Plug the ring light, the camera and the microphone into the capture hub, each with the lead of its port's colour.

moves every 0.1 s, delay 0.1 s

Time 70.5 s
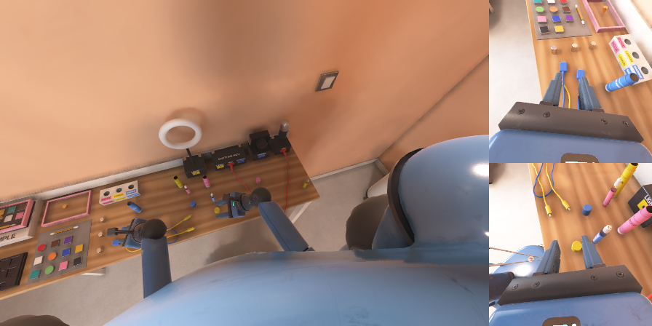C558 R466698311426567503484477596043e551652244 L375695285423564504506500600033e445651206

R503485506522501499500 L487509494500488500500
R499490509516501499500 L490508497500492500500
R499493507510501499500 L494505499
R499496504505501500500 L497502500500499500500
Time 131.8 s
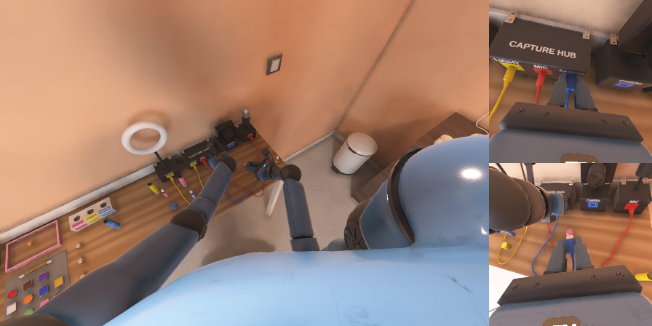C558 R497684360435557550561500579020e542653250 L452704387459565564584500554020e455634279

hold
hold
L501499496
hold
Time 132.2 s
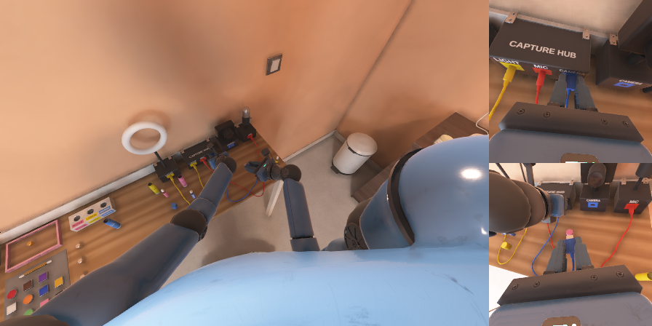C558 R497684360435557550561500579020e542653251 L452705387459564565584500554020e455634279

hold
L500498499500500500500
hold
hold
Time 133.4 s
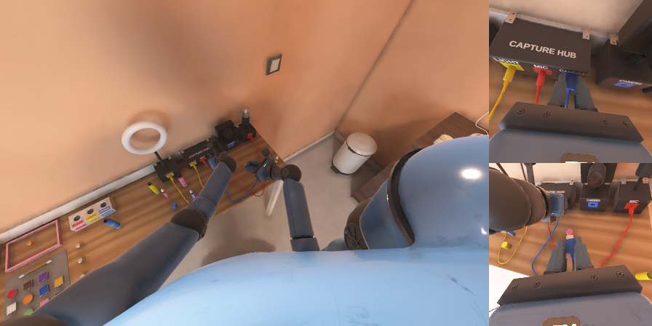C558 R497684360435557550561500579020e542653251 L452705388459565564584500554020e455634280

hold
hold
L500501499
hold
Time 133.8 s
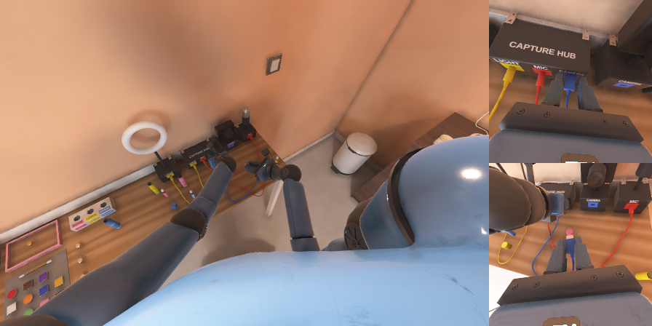C558 R497684360435557550561500579020e542653251 L452704388459565564584500554031e455634280

hold
R500499500 L500498499
R500497501500501500500 L502491495
R499494503499503499500 L505482490500499501500
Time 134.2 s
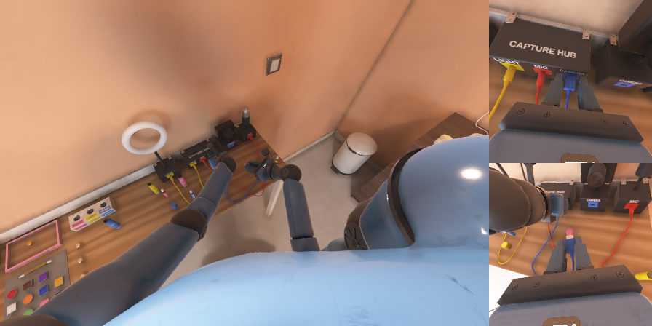C558 R497684360435557550561500579020e542653251 L452704388459565564584500554031e455634279

R498490504498505498500 L503472484
R497487504498506497500 L497467478
R497489504498505497500 L484471470
R498491504499504498500 L472478465
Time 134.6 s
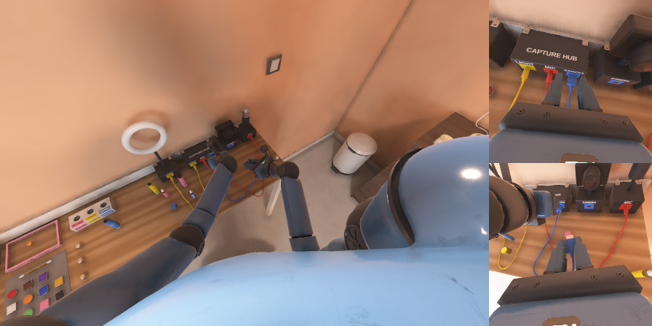C558 R497680361440560552566500575020e542653252 L452693381458565564584500554031e452642268

R498492504499504499500 L466483462
R498494506499504499500 L464485461501499500500
R498497511499505499500 L465486460501497500500
R497500516499505499500 L467485459500496500500
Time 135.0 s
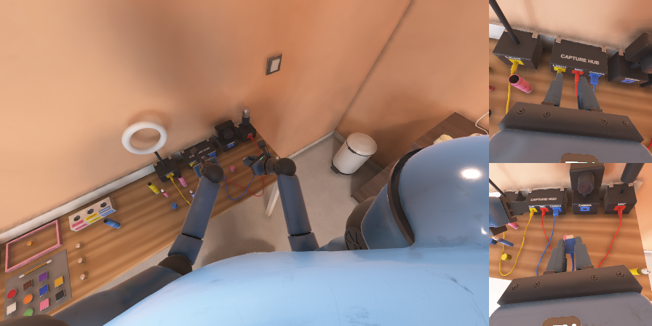C558 R496677364445563555570500571020e543653254 L439685364459565564584500554031e445650249

R495503523499506499500 L468485459500495501500
R494506530499508499500 L468485458500493501500
R493510535499508499500 L469485456500492500500
R491514537500507500500 L470485455500491500500
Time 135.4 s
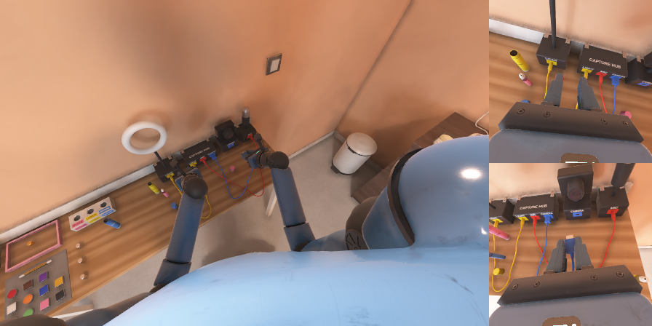C558 R494678374451564559577500564020e541653262 L425678346454564561580500560031e440653232

R489519532500506500500 L471485455500490501500
R487523527500505500500 L471485455500490501500
R485526523500504500500 L471485454500490500500
R484528519 L471485455500490500500
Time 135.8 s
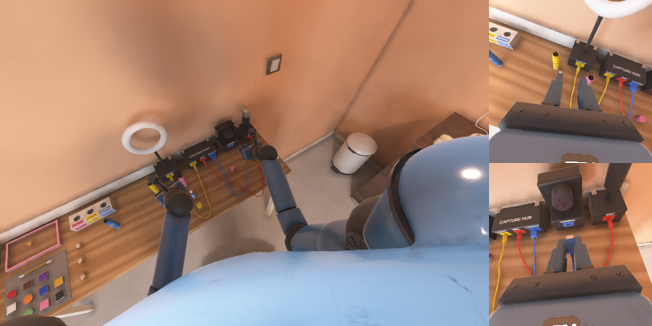C558 R489687388457565563583500556020e537652275 L413671326446564555571499570031e438653216

R485529515500501500500 L473485458499491501500
R486527513 L476487463499492501500
R489522509500501500500 L481490471500493500500
R492514505 L487493481500495500500
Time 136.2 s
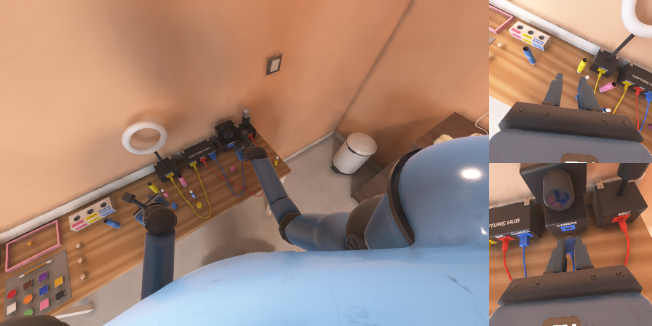C558 R482699396458565564584500554020e533649284 L402665308440565547561500579031e440651204

R496507502 L494497490
hold
hold
hold
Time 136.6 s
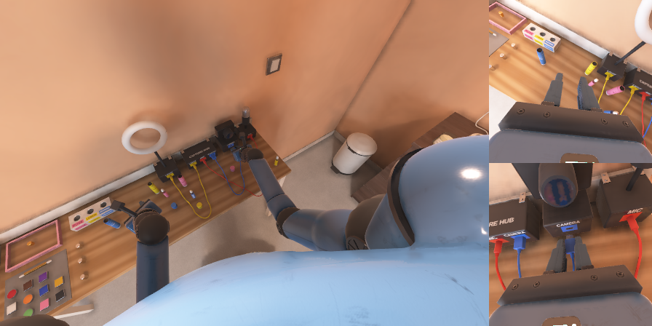C558 R480703397459565564584500554020e531648286 L398663302438565544558500581031e441650200

hold
hold
hold
R500500499
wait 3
R497502505
R495504510
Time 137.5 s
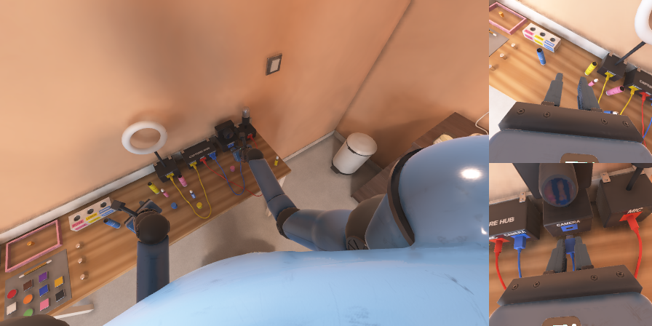C558 R479703397459565564584500554020e531649286 L398663302438565544558500581031e441650200

R494503510
R495501507
R496499506
R497499505
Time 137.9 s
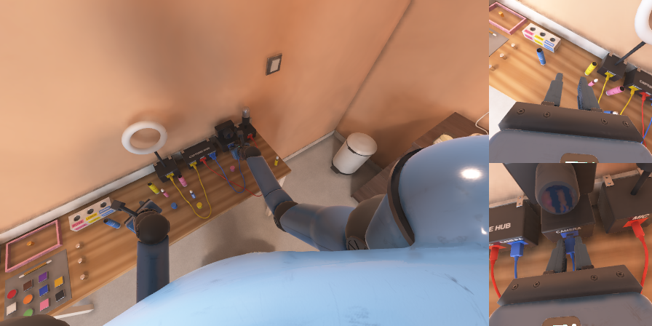C558 R477704401459565564584500554020e529647291 L398663302438565544558500581031e441650200

R496498506
R495498508
R493497510
R492496512
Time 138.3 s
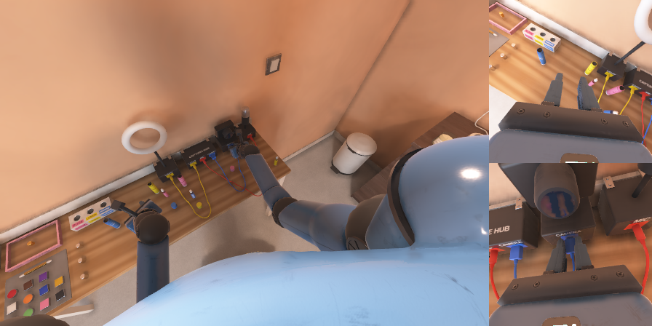C557 R476704403459566563584500554020e528645294 L398663302438565544558500581031e440650201

R491496514
R491495514
R492495513
hold
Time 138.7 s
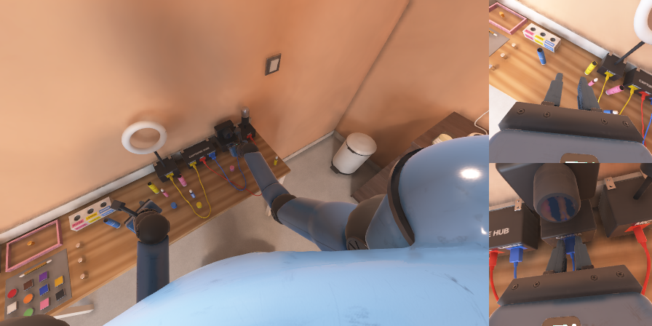C557 R475704405460567562584500554020e526644297 L398663303438564545558500581031e440650202

L498501503500500500500
hold
hold
R494496508 L498502503
R497497504
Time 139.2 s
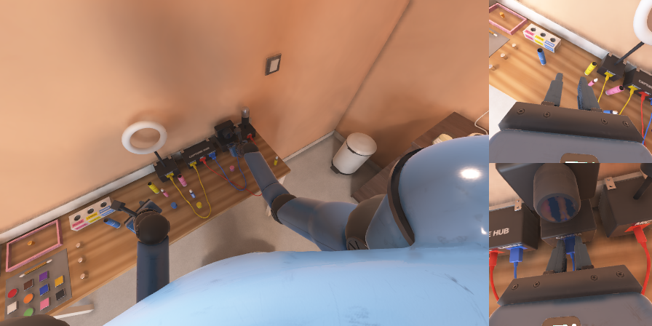C557 R475704405460567562584500554020e526644297 L398663303438564545558500581031e440650201

R498498500
R499499498
R500499497
R500499496
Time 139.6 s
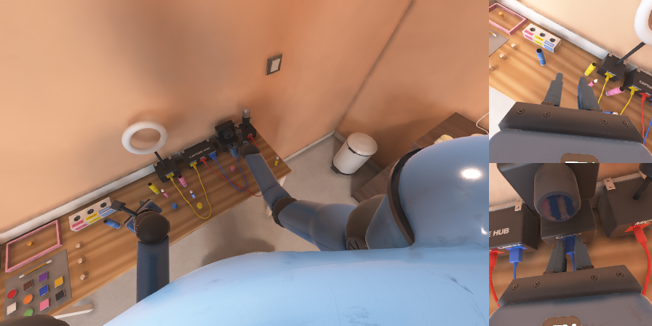C558 R476704403460565564585500553020e528645293 L398663302438564544558500581031e441650200

hold
hold
R500499499500500500500 B500500500
hold
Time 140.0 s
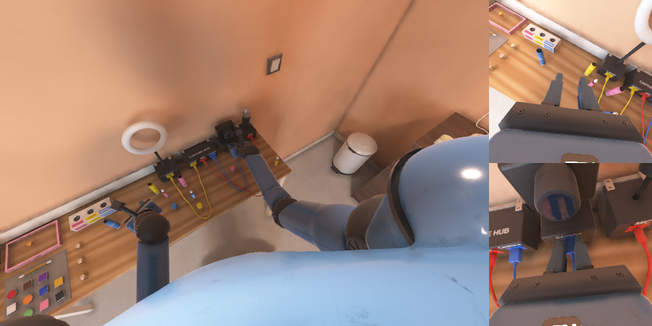C558 R476704403459565564584500554020e528645293 L398663302438564544558500581031e441650200

hold
hold
R500500500
hold
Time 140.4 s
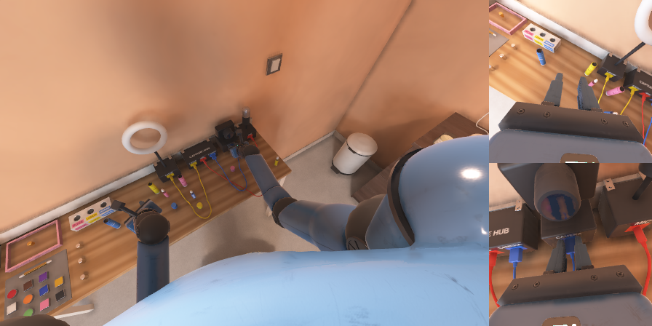C558 R476704403459565564585500553020e528645293 L398663302438564544558500581031e441650200

hold
hold
R500500500500500500511
hold
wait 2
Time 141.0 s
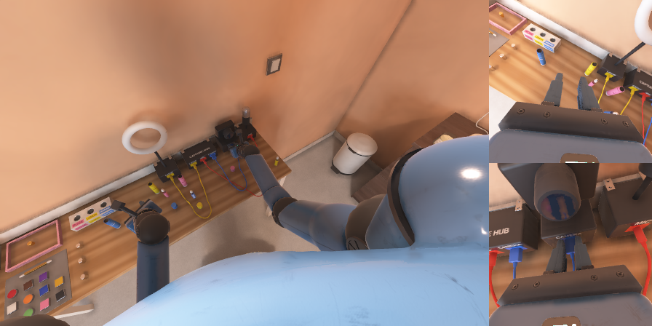C558 R476704403459565564584500554020e528645294 L398663302438564545558500581031e441650200

hold
hold
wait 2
R503491494500499500503
R507484488500497500500
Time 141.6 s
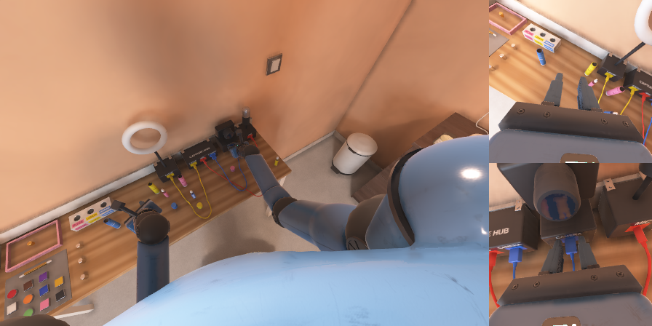C558 R476705403459565564584500553031e528645294 L398663302438564545558500581031e441650200

R515486482499488500500
R522489477499479499500
R526491474500473500500
R527493472500470500500
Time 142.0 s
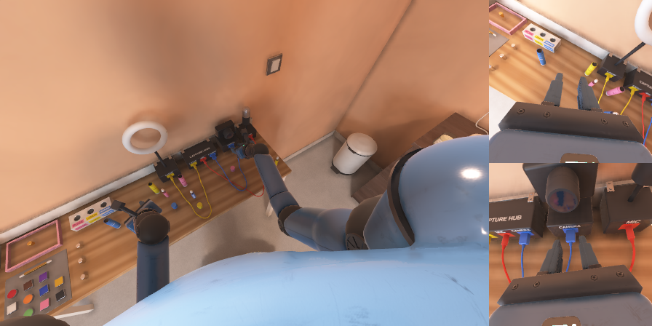C558 R482699396449566556574500567034e534648287 L398663302438564545558500581031e441650200

R528493471500469500500
R529493472500468500500
R530493474499468498500
R532493477499469497500
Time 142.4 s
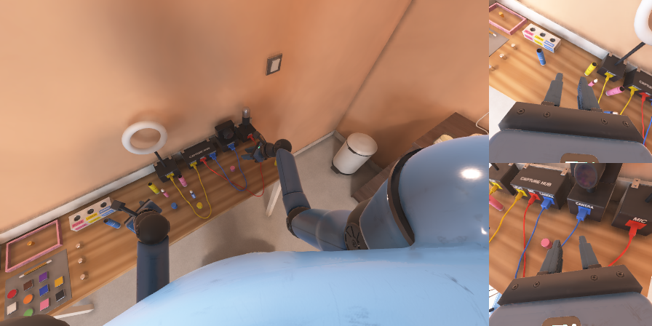C558 R495696383430566528537499593034e540649288 L398663302438564545558500581031e441650200

R534493483499469495500
R535493488499470493500
R535491495500470491500
R536491502502471489500
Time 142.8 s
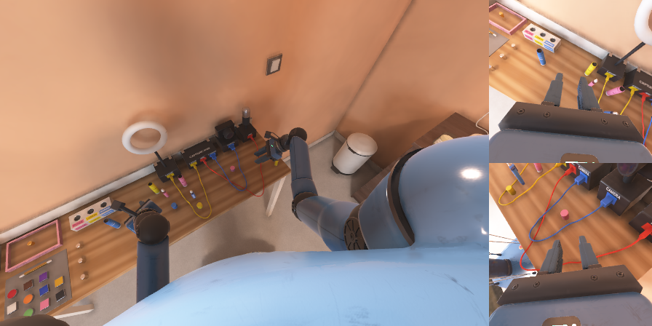C558 R509692376430571495491499600034e544644299 L398663302438564545558500581031e441650200

R537490511504472487500
R536491515505473486500
R533495512506475487500
R528500505507479489500
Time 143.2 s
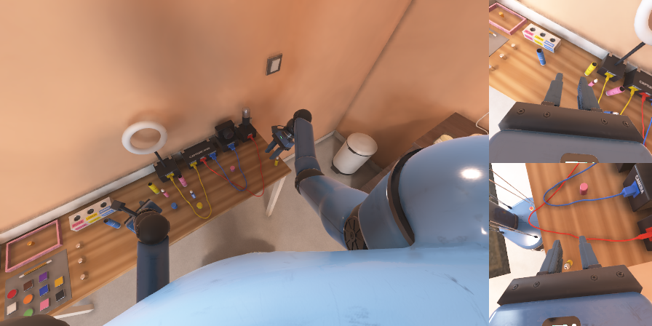C558 R525689379451583473451499587034e547633315 L398663302438564545558500581031e441650200

R518505497505486492500
R508508491503493496500
R503506492
R501503497
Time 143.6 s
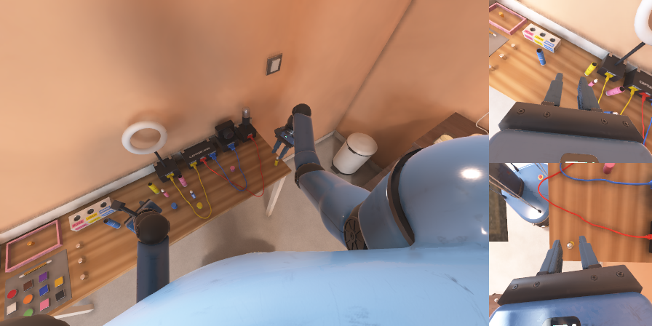C558 R533690379467590471432499574034e546633316 L398663302438564544558500581031e441650200

hold
hold
hold
hold
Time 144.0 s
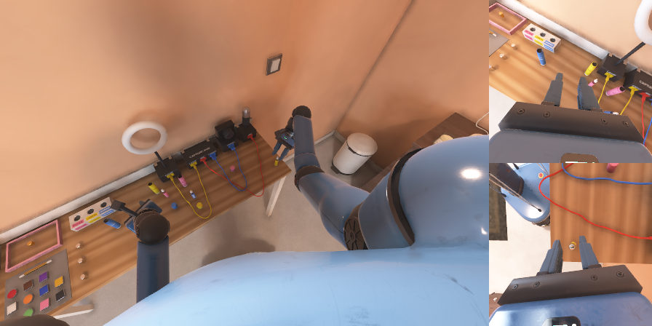C558 R533691378467590471432499574034e546633316 L398663302438564545558500581031e441650200

R500507499
R500516499
R500520500
R500520501
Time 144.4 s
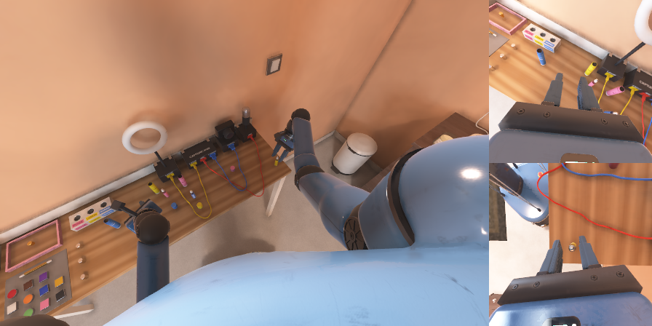C558 R533696378467590470432500574034e546633316 L398663302438564545558500581031e441650200

R500518501
R500515500
R500513500
R500511500
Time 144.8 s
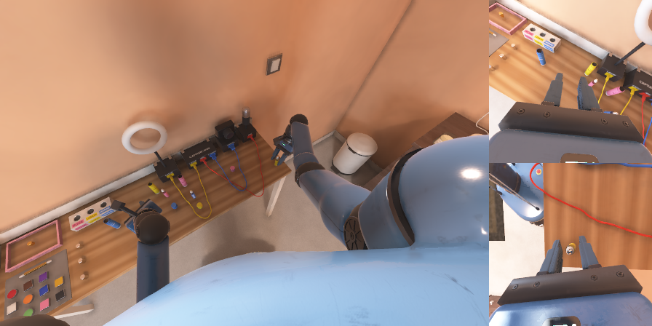C558 R533704378467590470432500574034e546631318 L398663302438564545558500581031e441650200

R500506500
R500502500500500499500
hold
hold
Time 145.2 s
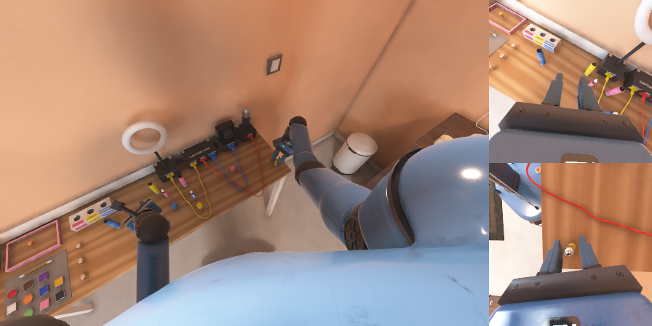C558 R533706378468590470432500574034e546630319 L398663302438564545558500581031e441650200

R500500500500500500497
hold
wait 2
R500499500500500500497
hold
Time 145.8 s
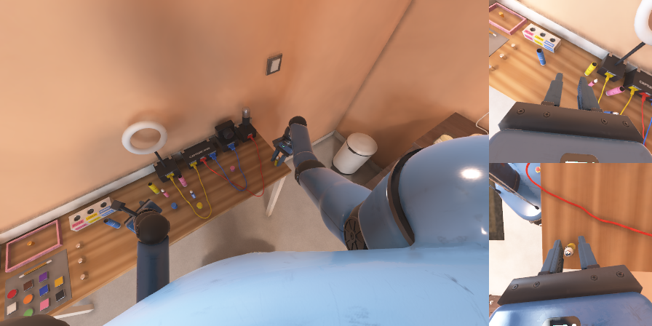C558 R533706378468590470432500574031e546630319 L398663302438564545558500581031e441650200

R500500499500500500497
hold
R500500500500500500497
hold
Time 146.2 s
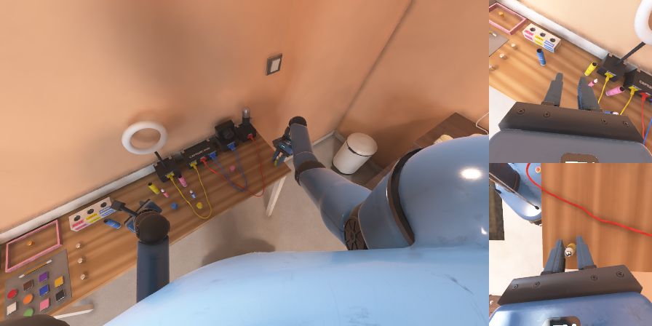C558 R533706378468590470432500574025e546630319 L398663302438564545558500581031e441650200

R500499500500500500497
hold
R500500500500500500497
hold
hold
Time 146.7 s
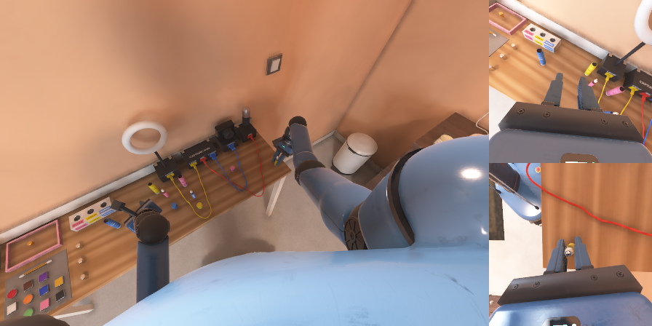C558 R533706378468590470432500574019e546630319 L398663302438564545558500581031e441650200

hold
R500490500
R500481500500502500500
R499478500500508500500
R496477500500515500500
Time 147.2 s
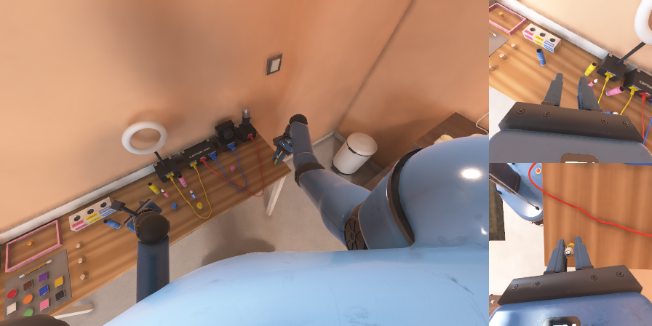C558 R533702378468590471433500574019e546632317 L398663302438564544558500581031e441650200

R487479499500518500500
R475482497500520501500
R464485495500520501500
R457488493500519500500
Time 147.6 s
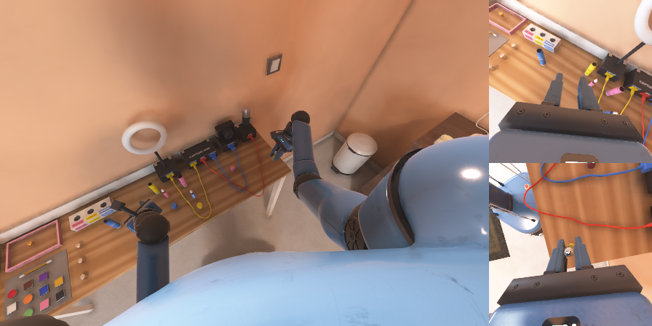C558 R527693378461590481455500589019e545638309 L398663302438564544558500581031e441650200

R454490492500517500500
R453492492500516501500
R453493491499515501500
R454494491499515500500
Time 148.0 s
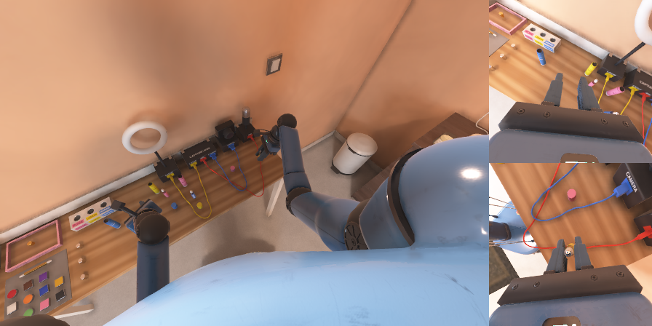C558 R508688375457590492480499598019e539643300 L398663302438564544558500582031e441650200

R454495491500514500500
R454497490500513501500
R454497490500513501500
R454497490500513500500
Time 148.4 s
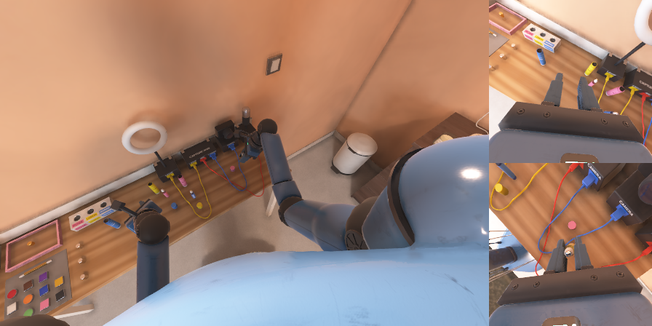C558 R487687370457590501502500600019e533646293 L398663302438564544558500582031e441650200

R454497491500514500500
R454499492500514500500
R454500493500514501500
R454500494500515501500
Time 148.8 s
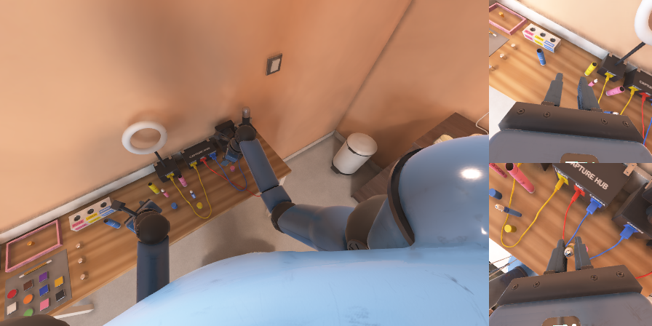C558 R467686366458590510522500597019e526646290 L398663302438564544558500582031e441650200

R455504496500517500500
R457510497501517500500
R470523498501513500500
R484533499500508501500
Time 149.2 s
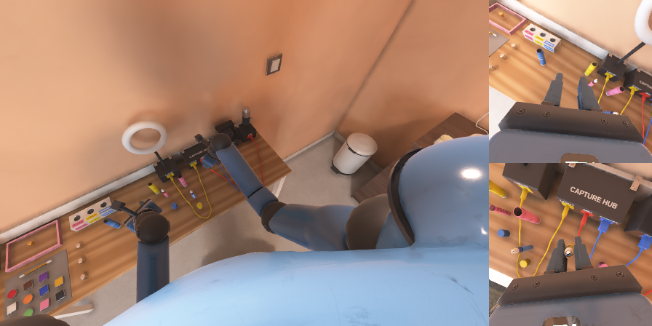C558 R447688364462590520545500589019e518645289 L398663302438564544558500582031e441650200

R495533499500504501500
R500527500
R502519500500500500500
R501512500
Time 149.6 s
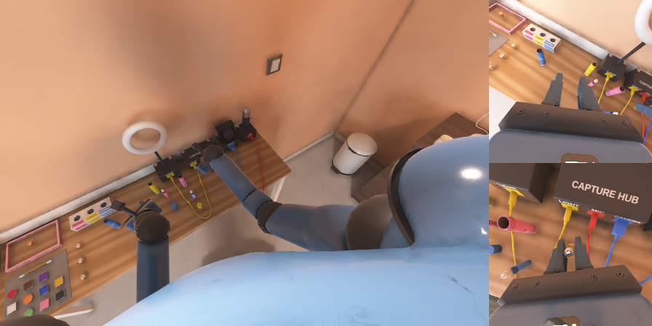C558 R442702364463590523552500585019e516644289 L398663302438564544558500581031e441650200

R501508500
R500507500
R500504500
hold
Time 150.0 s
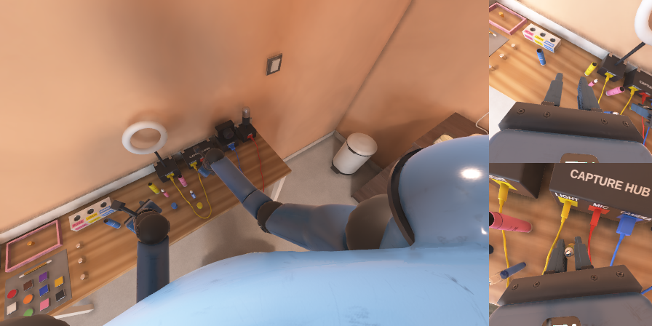C558 R442706364463590523552500585019e516644290 L398663302438564545558500581031e441650200

hold
R501501500500500500515
hold
hold
hold
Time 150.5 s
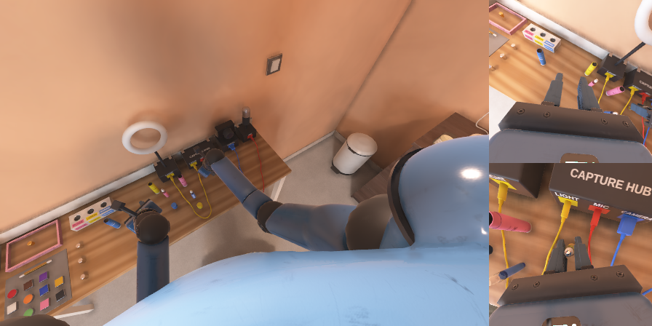C558 R442706364463590523552500585026e516644290 L398663302438564545558500581031e441650200

hold
hold
hold
hold
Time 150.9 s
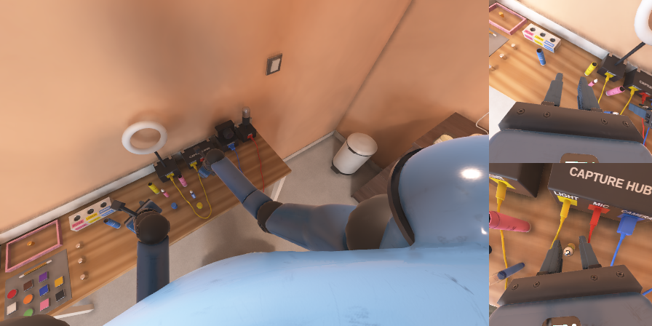C558 R442707364463590523552500585034e516644290 L398663302438564544558500581031e441650200

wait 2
R500499500
R500498500
R500491500
R500481500
